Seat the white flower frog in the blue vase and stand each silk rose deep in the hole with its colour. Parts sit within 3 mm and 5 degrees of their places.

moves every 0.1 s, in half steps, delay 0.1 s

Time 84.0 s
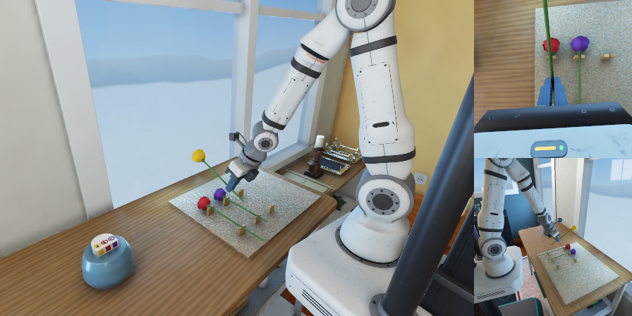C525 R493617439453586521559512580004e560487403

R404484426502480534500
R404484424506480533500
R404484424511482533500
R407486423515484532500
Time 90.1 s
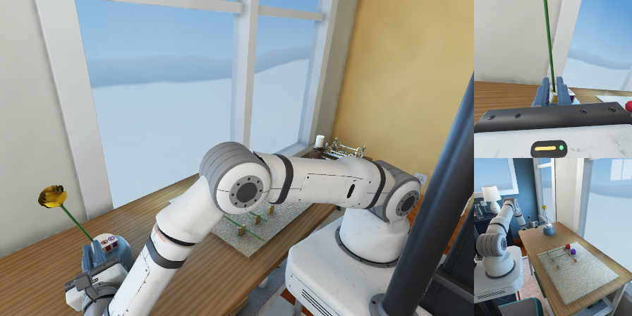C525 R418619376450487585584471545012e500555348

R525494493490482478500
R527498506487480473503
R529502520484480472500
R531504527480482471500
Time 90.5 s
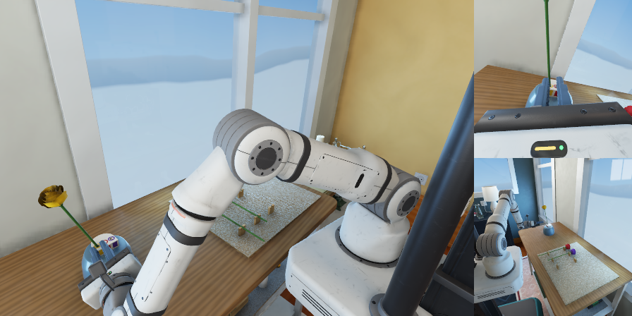C525 R423617375438503578572462558015e506541348

R534506532478484470500
R538506533477484472500
R542508538477486474500
R544508541475488473500
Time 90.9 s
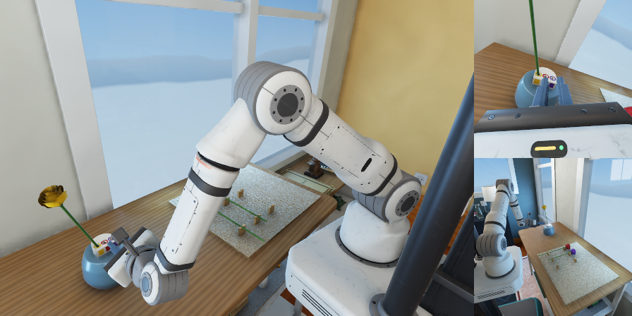C525 R432618382431530566553459574015e515520359

R549510545473490473500
R555510546472492475503
R560512548470494476500
R564512549470496476500
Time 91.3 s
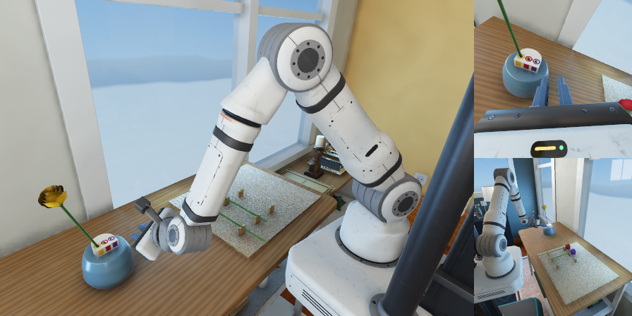C525 R441620391434552555542465584018e522510367

R572512552470498476500
R578512552467498477500
R582512553467500479500
R584514552467504479500
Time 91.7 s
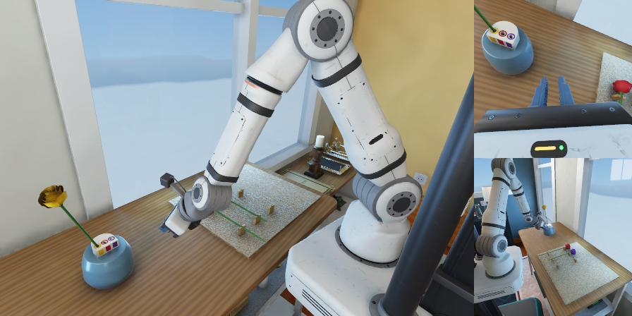C525 R457622401444573539535479591018e533499380

R587516550469506480500
R590516547468508482503
R593516546466510481500
R594518542466510483500
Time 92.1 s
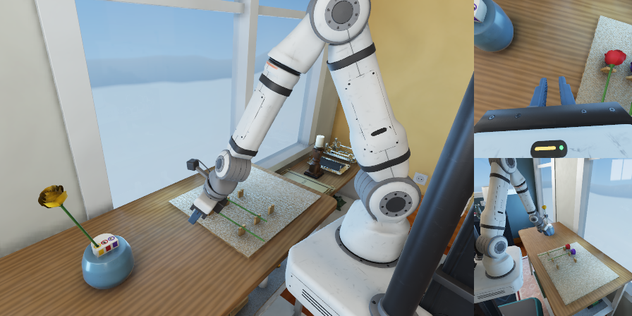C525 R475624412457587522538496593021e544492391

R592520539467512485500
R592524535467514485500
R589526530467516485500
R585528524468516488500
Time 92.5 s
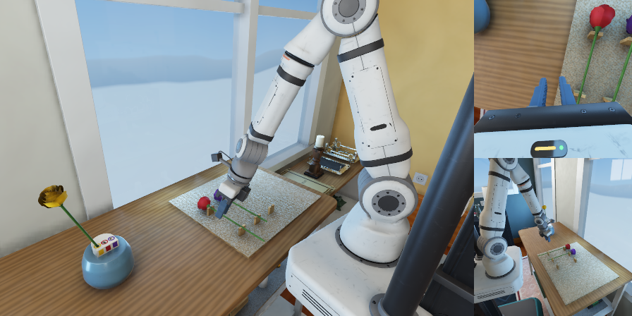C525 R494627420467595502546514588021e552490400

R578530518468516488500
R571532514468516488500
R561534506468514488500
R549534498468510488500
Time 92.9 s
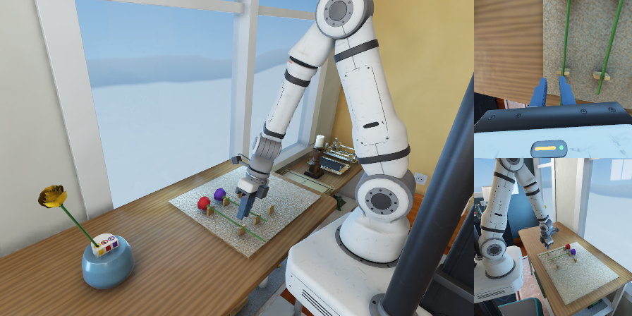C525 R510632424474595483558529576021e554491410

R533530496476506490500
R518522495485504495500
R508512494492502498500
R503506497
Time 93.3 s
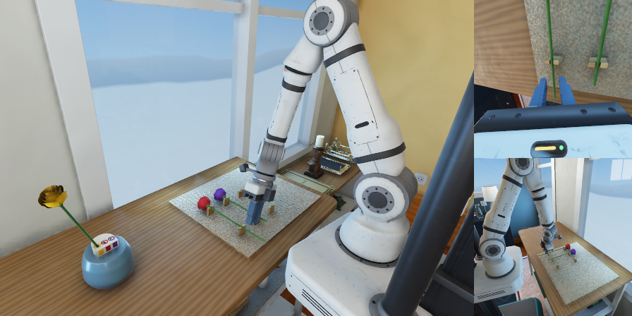C525 R516637423478593469563537569021e551495420

hold
hold
R498506499
R497512497
R495520496
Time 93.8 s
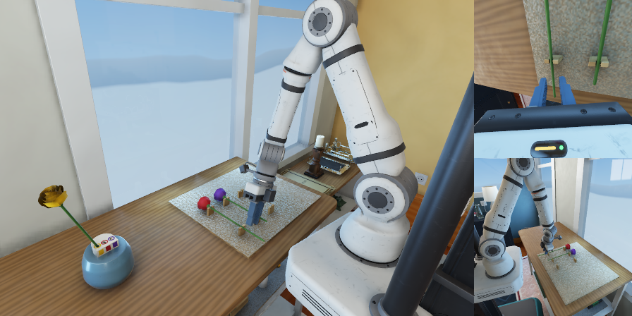C525 R516638423479593469563537568021e550496421

R494528494
R492530493500502500500
R490530493
R494522494
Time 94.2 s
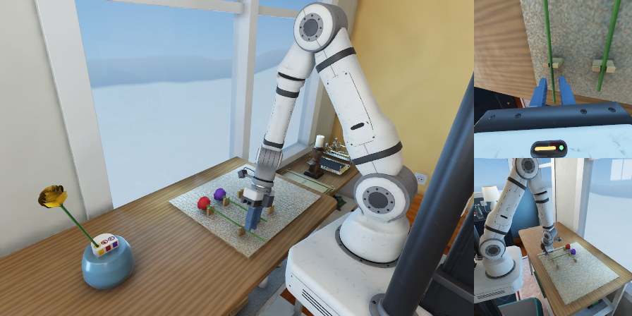C525 R515642422479593469563537568021e546499423

R497516497
R498508499
hold
hold
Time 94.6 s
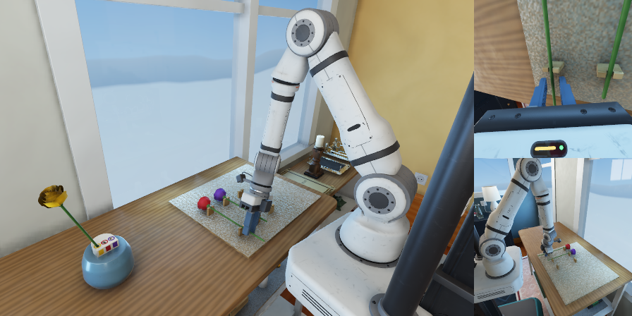C525 R514645421479593469563537568021e543501425

R501504498500500500479
hold
hold
hold
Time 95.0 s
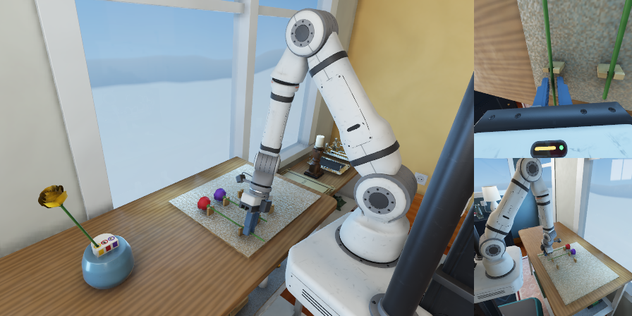C525 R514646421479593469563537568009e543501425

hold
hold
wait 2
R500494500
R500482500502500501500
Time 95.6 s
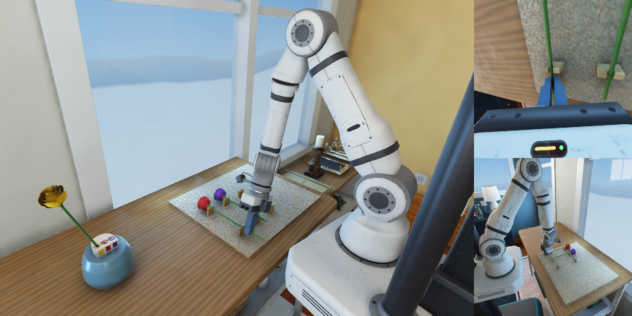C525 R514646421479593469563537568004e543501425

R496466501506500502500
R489456503511496504500
R475450505521492507500
R465452506529490509500
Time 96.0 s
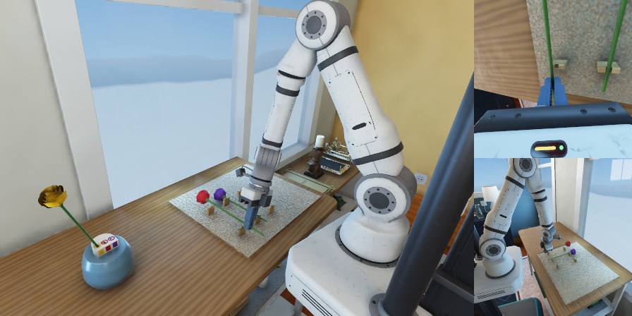C525 R512639421478594473562535570004e548496419

R452454500532488512500
R442458497532486512500
R432460491531486514500
R425462485531486516500
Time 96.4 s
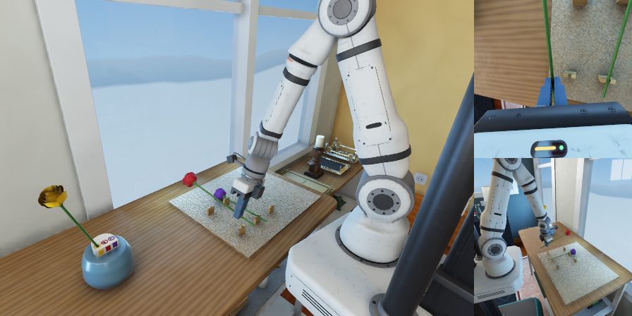C525 R503628421472596491554523581004e555490406

R419466479529486520500
R412468473529486520500
R407470469529486522500
R404470464529486522500
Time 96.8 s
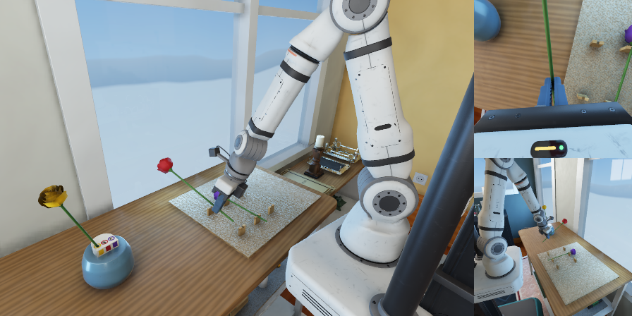C525 R486621417460591509543510590004e555488397

R404474459528488524500
R401474454527490527500
R402476452525492529500
R404478451522494530500
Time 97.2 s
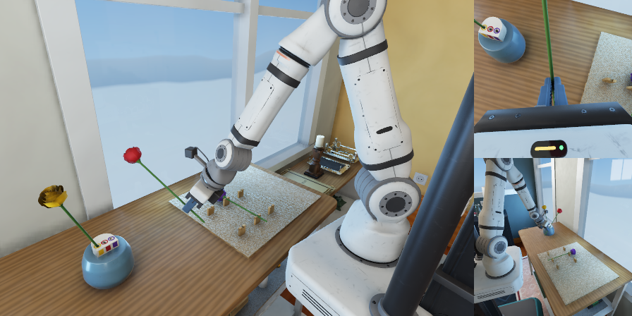C525 R465614408445580523534497594004e549490390

R409482450520494531500
R413484450516494534500
R419486452516494536500
R424486453514496536500
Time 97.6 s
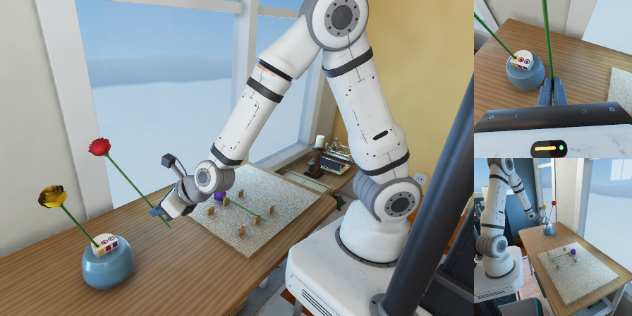C525 R446610398428562531532491594004e538495383

R430490457510496537500
R434492463507496538500
R438498470507496538500
R440502477505498537500
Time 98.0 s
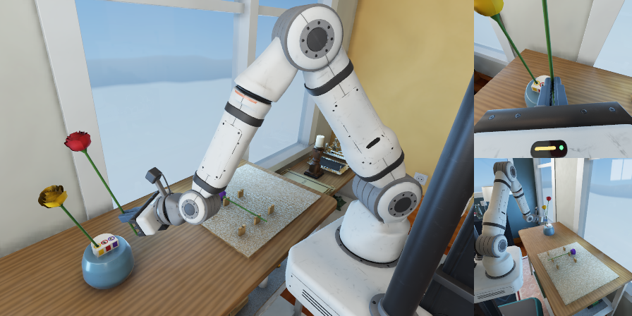C525 R431607389413538532532492595004e526504376

R447506490503500537500
R455510503502500534500
R469512511500500527500
R483510514498500518500
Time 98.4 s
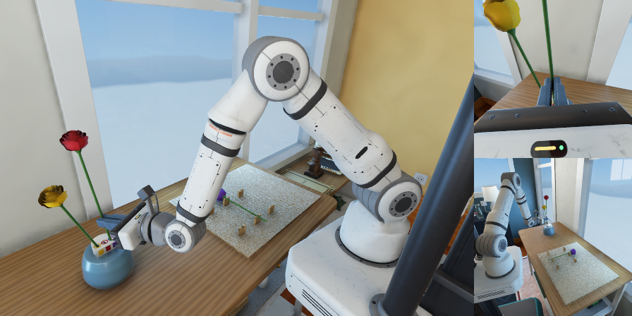C525 R419608386406513533533497595004e514516373

R493504508
R499502502501500503500
hold
hold
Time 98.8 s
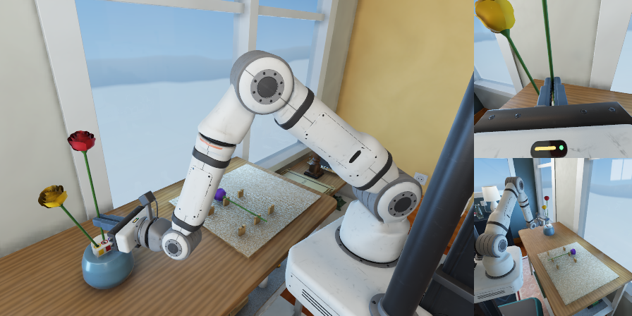C525 R417609388406505533533500595004e510521374

R499504502
R499506502
R500510500
R500516500499500502500
